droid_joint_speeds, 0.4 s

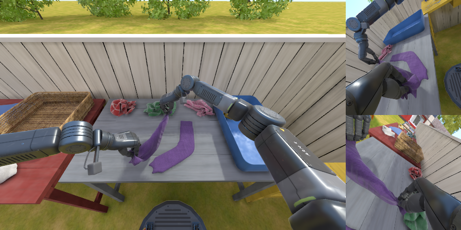R joints 79 14 -74 62 96 -62 -40, 570 37 929, 1 5 -100, 18 98 5, 0, tips 15 40 125, 22 50 126, 5 50 126, -12 47 122, -28 49 110. L joints 98 72 -110 139 71 -41 15, 320 163 926, 1 -3 -100, -54 84 -3, 0, tips 14 -37 125, 21 -50 126, 3 -48 125, -13 -47 121, -28 -49 109. Torso joints 294. Base. Head 0 43. Camera 95 3 1386, 70 0 -71, 0 -100 0

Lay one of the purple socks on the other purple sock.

[0.00, -0.01, 0.00, 0.00, -0.01, 0.00, 0.01, 1.00, 0.000, 0.000, 0.000, 0.000, 0.000, 0.000, 0.000, 0.000, 0.000, 0.000, 0.000, 0.000, 0.000, 0.000, 0.000, 0.00, 0.01, 0.00, 0.00, 0.00, 0.01, -0.01, 1.00, 0.000, 0.000, 0.000, 0.000, 0.000, 0.000, 0.000, 0.000, 0.000, 0.000, 0.000, 0.000, 0.000, 0.000, 0.000, 0.000, 0.001, -0.272, -0.006, 0.00, 0.00]
